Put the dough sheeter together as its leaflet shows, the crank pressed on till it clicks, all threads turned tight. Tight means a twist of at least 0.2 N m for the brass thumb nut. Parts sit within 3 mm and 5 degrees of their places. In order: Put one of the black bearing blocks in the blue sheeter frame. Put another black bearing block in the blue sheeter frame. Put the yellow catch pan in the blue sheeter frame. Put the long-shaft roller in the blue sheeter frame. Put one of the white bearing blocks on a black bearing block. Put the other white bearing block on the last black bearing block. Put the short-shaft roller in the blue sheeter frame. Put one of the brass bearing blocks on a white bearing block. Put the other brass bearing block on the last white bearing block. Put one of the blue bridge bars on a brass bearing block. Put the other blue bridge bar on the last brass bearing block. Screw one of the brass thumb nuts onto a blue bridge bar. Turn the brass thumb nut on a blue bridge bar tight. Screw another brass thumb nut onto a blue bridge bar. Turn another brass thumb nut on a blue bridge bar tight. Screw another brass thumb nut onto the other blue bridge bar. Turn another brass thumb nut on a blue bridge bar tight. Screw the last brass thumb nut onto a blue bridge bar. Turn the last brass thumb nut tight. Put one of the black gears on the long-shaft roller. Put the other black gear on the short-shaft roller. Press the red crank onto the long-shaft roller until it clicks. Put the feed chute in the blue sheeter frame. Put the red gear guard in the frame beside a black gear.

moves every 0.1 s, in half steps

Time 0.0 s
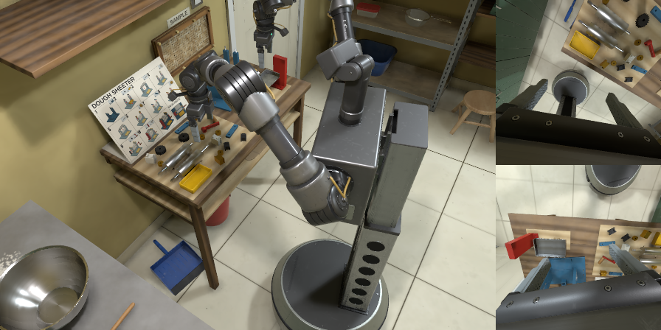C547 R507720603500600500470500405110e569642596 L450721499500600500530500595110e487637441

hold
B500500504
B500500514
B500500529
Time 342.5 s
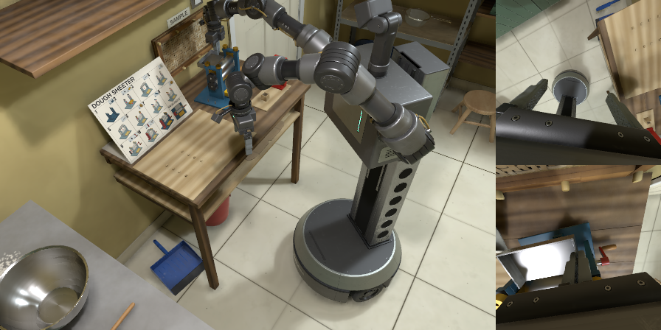C547 R448760686500600499546501589002e503679641 L484721482500600500468500595110e549637458

R501508498
R501508498
R501508498
R501508498
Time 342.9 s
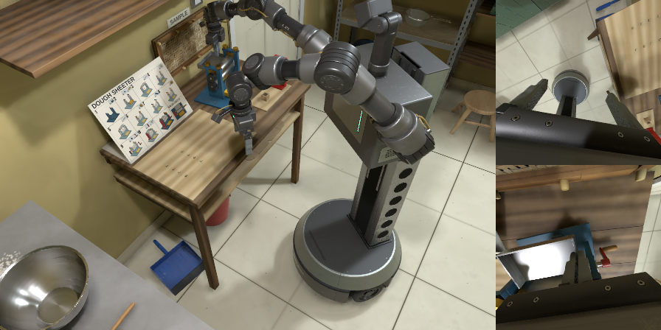C547 R448762686500600499546501589002e503681642 L484721482500600500468500595110e549637458

R501508498
R501508498
R501508498
R501508498
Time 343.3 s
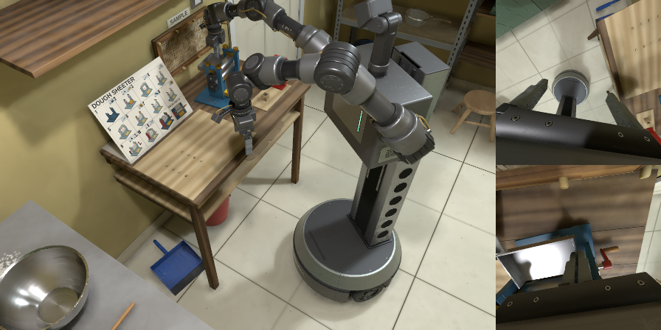C547 R448765686500600499546501589002e502682642 L484721482500600500468500595110e549637458

R500508500
R500508500
R501508498
R501508498
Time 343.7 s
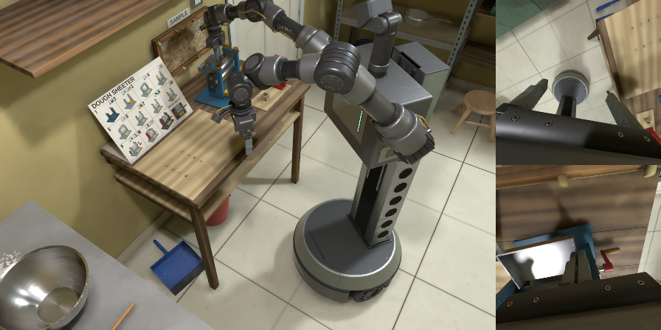C547 R448767686500600499546501589002e502683642 L484721482500600500468500595110e549637458

R501506498
R501506498
R501504498
hold
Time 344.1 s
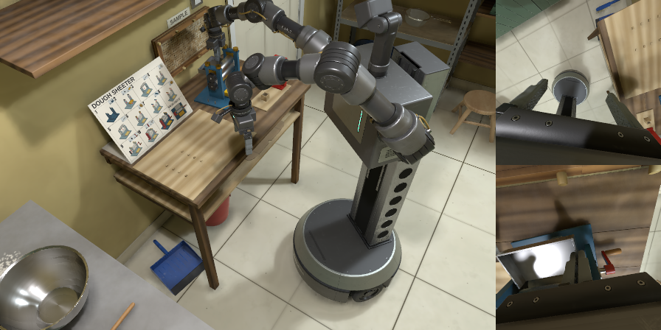C547 R448769686500600499546501589002e502684643 L484721482500600500468500595110e548637458

hold
hold
R500498500499500502513
R500500500500500500500
hold
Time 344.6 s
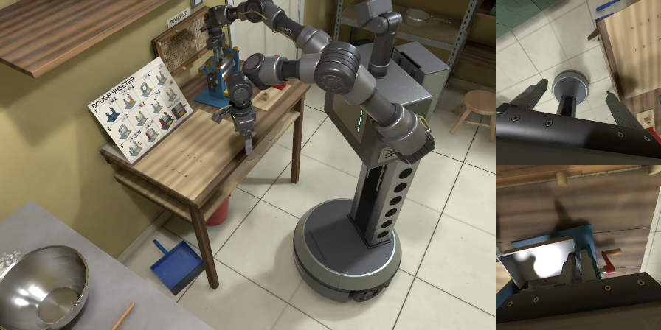C547 R448769686500600499546501589015e502684643 L484721482500600500468500595110e548637458

hold
hold
R503482499
R503454499
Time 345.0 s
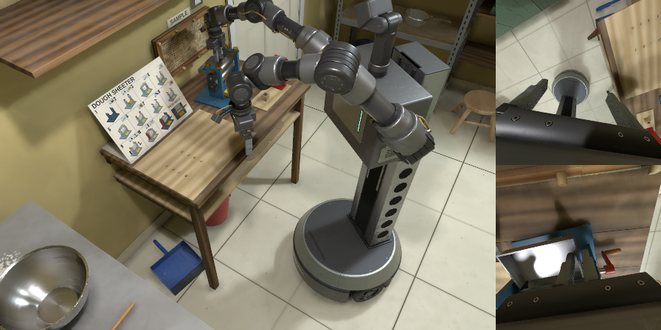C547 R448768686500600499546501589015e502683643 L484721482500600500468500595110e548637458

R501418498
R504388497500498500500
R524382492502490501500
R558396485502476501500
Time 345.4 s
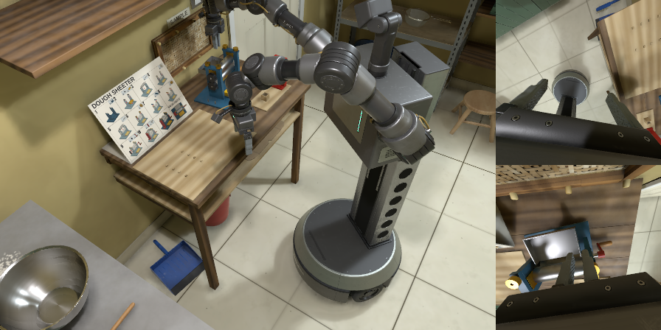C547 R449748685499600500543501590015e505671640 L484721482500600500468500595110e548637458

R593420479503462499540
R616442473503452499540e614392515
R630462469503444499540
R632478468502438496540
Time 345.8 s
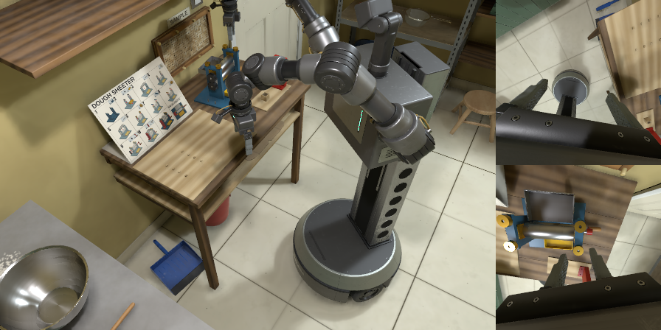C547 R471734680498600501512499599048e529648643 L484721482500600500468500595110e548637458

R632492468500436496536
R633502466498432495500e620460513
R629516466498430495500e624490536
R622532470500428496500e623520549
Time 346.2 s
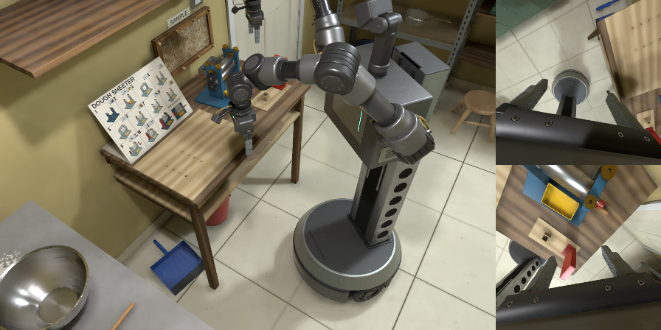C547 R498734673499600501465499594084e554639646 L484721482500600500468500595110e548637458

R615546470499428497500e617538553
R607558473497430496500e599534536
R590556475499438497500e569520518
R567544481499454497500
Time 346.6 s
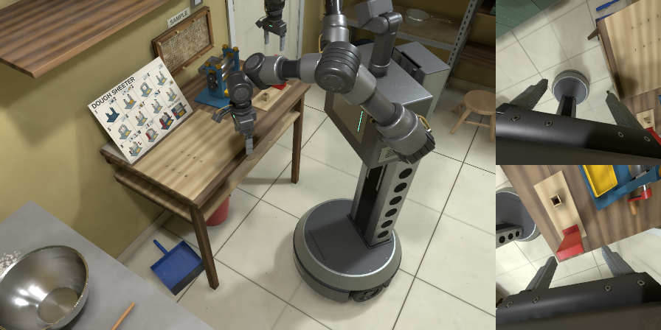C547 R521745668499600501425499566084e575645654 L484721483500600500468500595110e548637458

R539526487498472499500
R517512493
hold
hold
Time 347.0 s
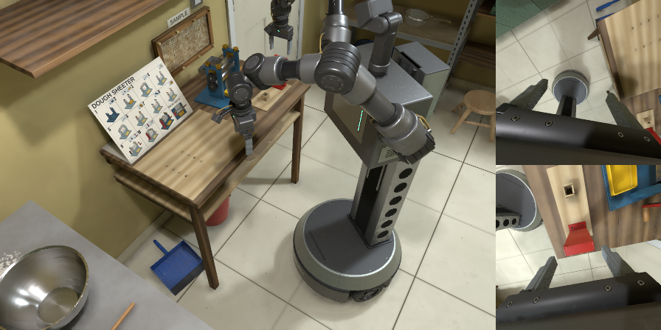C547 R526749667500600500417500556084e579646654 L484721482500600500468500595110e548637458

hold
R500518500
R502538501
R501550503
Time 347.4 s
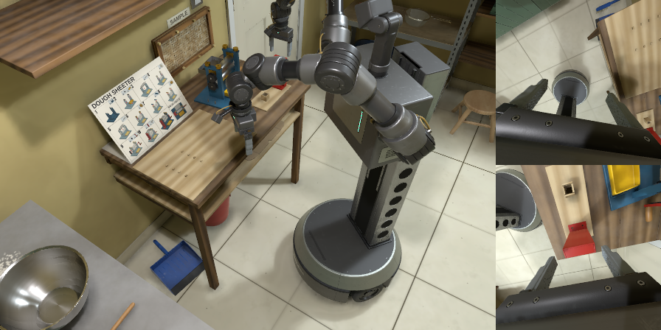C547 R526752667500600500417500556084e578648656 L484721482500600500468500595110e548637458

R499550502
R499548502
R500540500
R501524498
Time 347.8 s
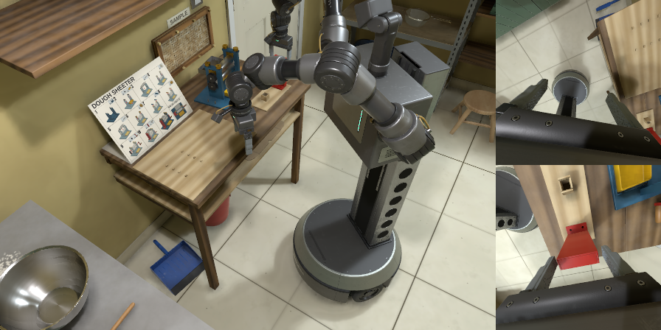C547 R526763667500600500417500556084e575654661 L484721482500600500468500595110e548637458

hold
hold
R502498501501498498460
R500498500501498498460
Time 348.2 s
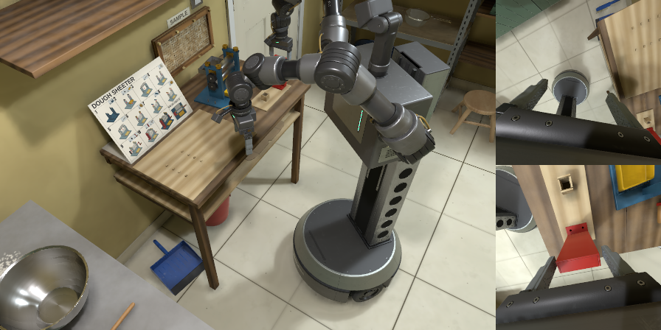C547 R526763667500600500417500556084e574655661 L484721482500600500468500595110e548637458

R500500500500500500460
R500500500500500500460
R500500500500500500490
R500500500502500501490
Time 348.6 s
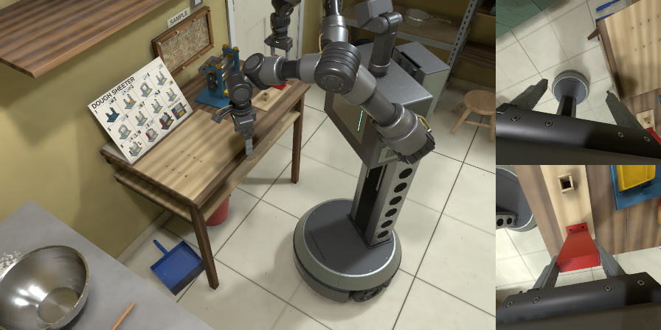C547 R526763667501600500417501555068e574655661 L484721482500600500468500595110e548637458

R500500500502500501490
hold
hold
hold
hold
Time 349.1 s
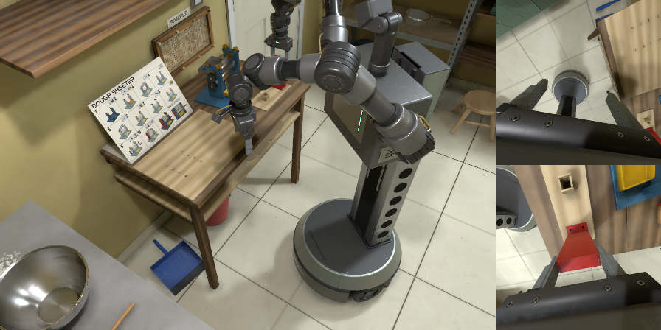C547 R526763667501600500417500555068e574655661 L484721482500600500468500595110e548637458

R500474500
R499446497500500500500
R493428483
R484428462
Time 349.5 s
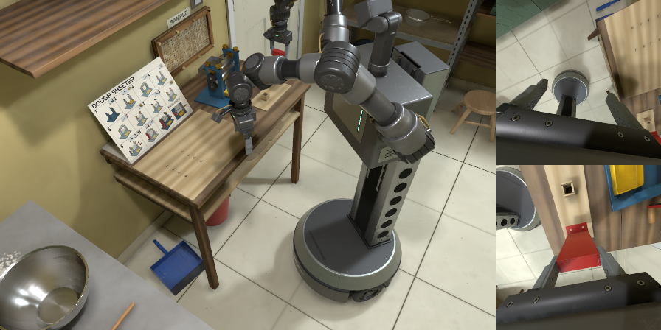C547 R525753665501600500417500555068e576649657 L484721482500600500468500595110e548637458

R465452429500498500500e491494495
R445480403500496500500e463512510
R424498399500494500500e427512509
R411504408497494501500e401506500
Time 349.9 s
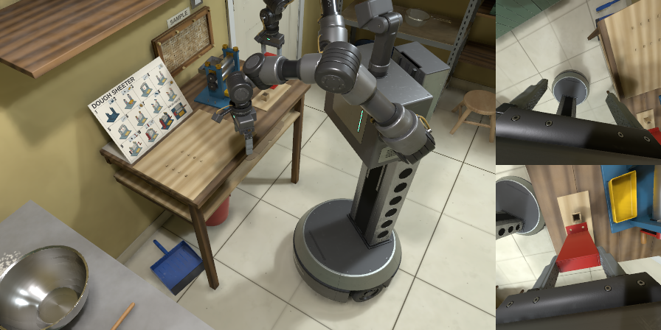C547 R512748646501600501415500553068e568648656 L484721482500600500468500595110e549637458

R397508421497496501500
R387510436499496502500
R379512450499496502500
R373512458499494502500
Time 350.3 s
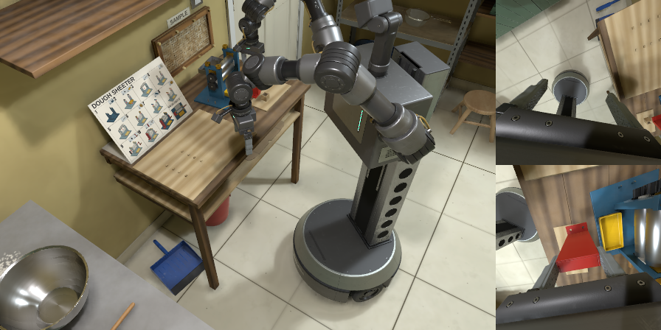C547 R489750633501600500413501550068e544651653 L484721482500600500468500595110e548637458

R370514463499494502500
R372512469499496502500
R375512475499496502500
R384510480501496503500
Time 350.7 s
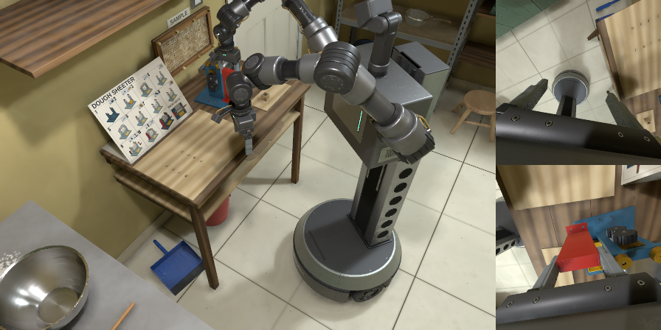C547 R463753627501600500412501547068e520654641 L484721482500600500468500595110e548637458

R406510485501496503500
R433506490
R466502496
R488498501499498502500
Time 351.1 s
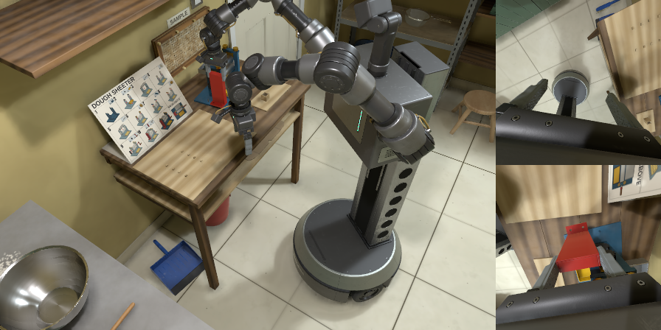C547 R451755625501600500411500546068e509656632 L484721482500600500468500595110e548637458

hold
hold
hold
hold
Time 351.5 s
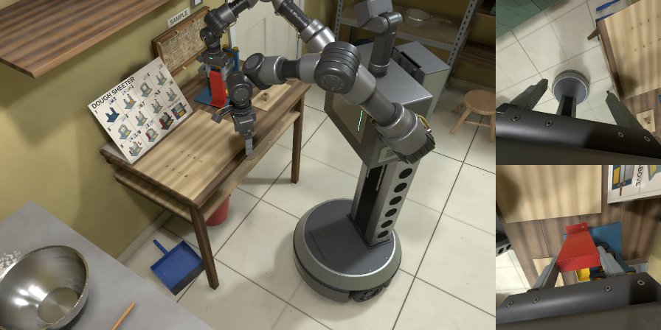C547 R451755625500600500411500545068e509656632 L484721482500600500468500595110e548637458

R486498509
R474500520
R465502524
R462504525
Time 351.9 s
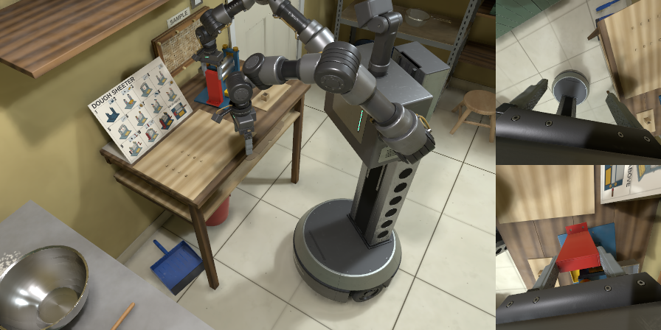C547 R445755629501600499411501545068e505658630 L484721482500600500468500595110e548637458

R465502527
R473502529
R487502529
R503504529
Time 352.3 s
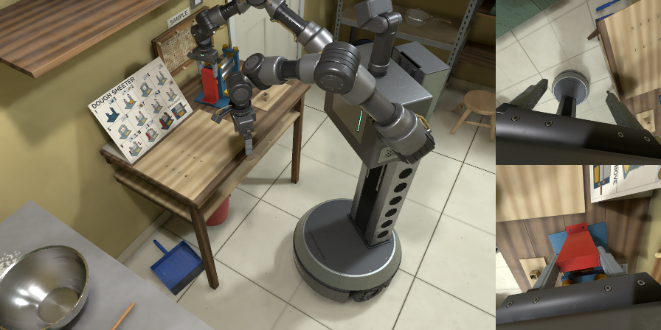C547 R440756635500600500411501545068e502662628 L484721482500600500468500595110e548637458

R511504526
R513502523
R509500514
R504500505
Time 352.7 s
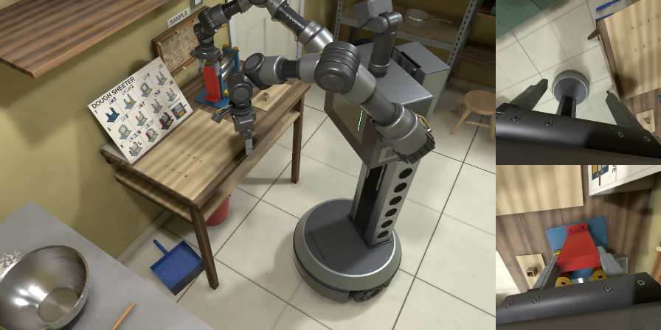C547 R442757639500600500411500545068e503662631 L484721482500600500468500595110e548637458

hold
hold
hold
R500500500
R500502500
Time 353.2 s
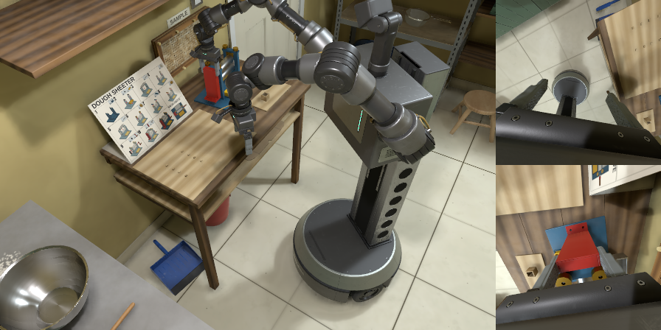C547 R442757639500600500411500545068e503662631 L484721482500600500468500595110e548637458

R500506500
R501508498
R501508498
R500508500
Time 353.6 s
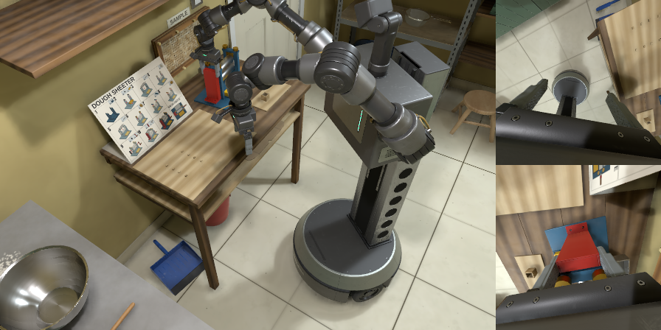C547 R442759639500600500411501545068e503663631 L484721482500600500468500595110e548637458

R500508500
R500508500
R500508500
R500508500
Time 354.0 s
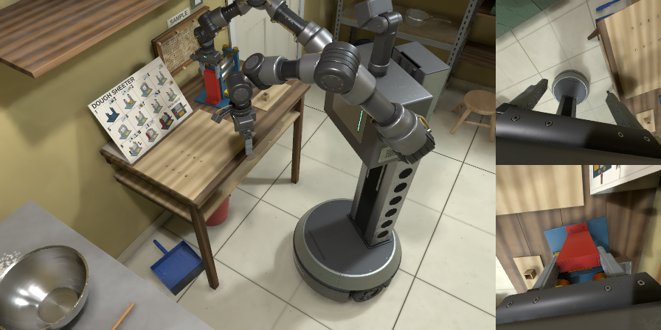C547 R442761639501600500411501545068e502664631 L484721482500600500468500595110e548637458

R500506500
hold
hold
R500502500500500500516
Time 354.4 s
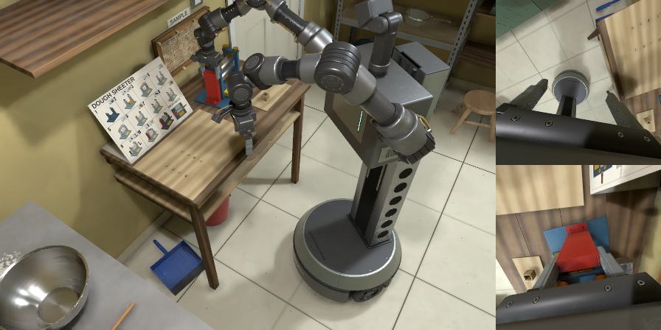C547 R442762639500600500411501545068e502665631 L484721482500600500468500595110e548637458

hold
hold
hold
hold
hold
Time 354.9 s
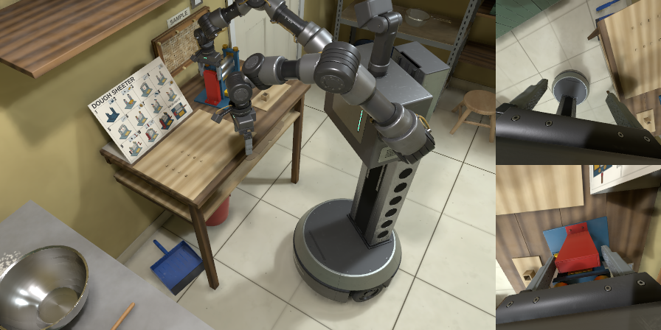C547 R442763639501600500411501545084e502665631 L484721482500600500468500595110e548637458

R500482500
R500456500
R503422499
R509392496
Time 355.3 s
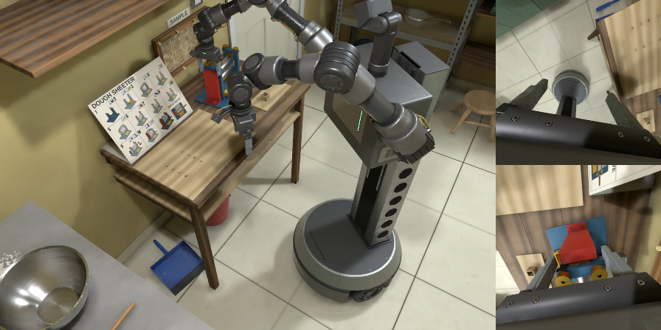C547 R442754639500600500411501545084e504660630 L484721482500600500468500595110e548637458

R533390484
R570414467
R598448456
R614476451
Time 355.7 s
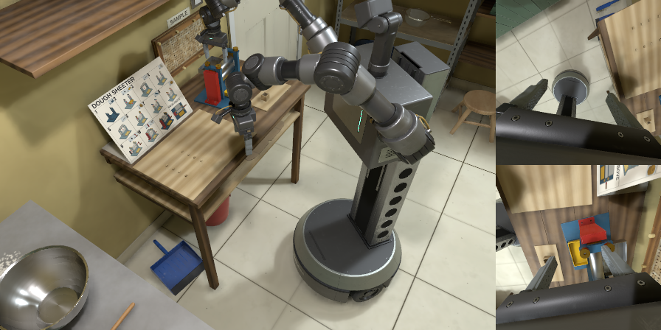C547 R455736633500600500411500545084e518646631 L484721482500600500468500595110e548637458

R602496457e575482546
R577502466
R545502479
R520502488
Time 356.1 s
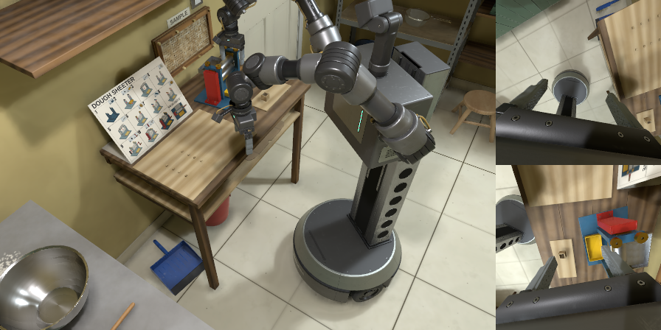C547 R471735626500600500411500545084e531643639 L484721482500600500468500595110e548637458

hold
hold
hold
hold
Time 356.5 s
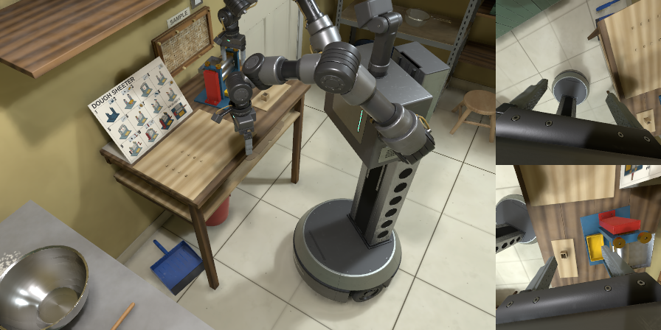C547 R472735626501600500411501545084e531643639 L484721482500600500468500595110e548637458

hold
hold
hold
hold
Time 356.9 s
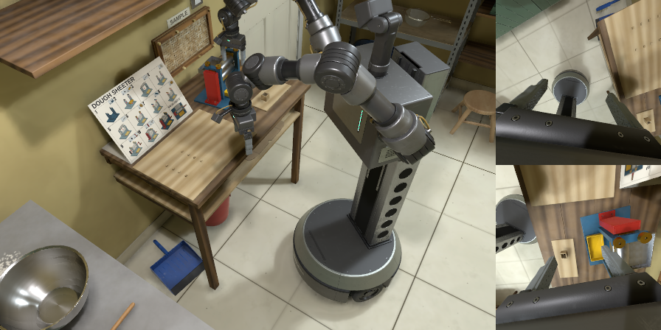C547 R472735626501600500411501545084e531643639 L484721482500600500468500595110e548637458

hold
hold
hold
hold
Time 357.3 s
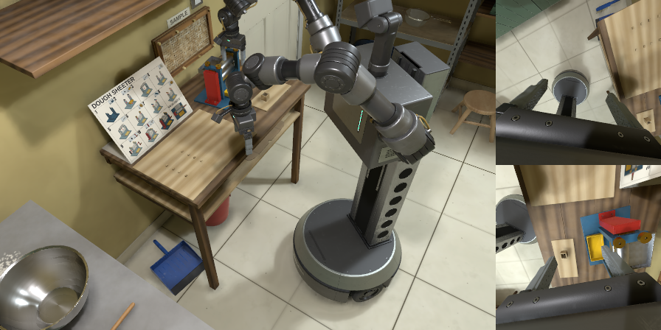C547 R472735626501600500411501545084e531643639 L484721482500600500468500595110e548637458

done
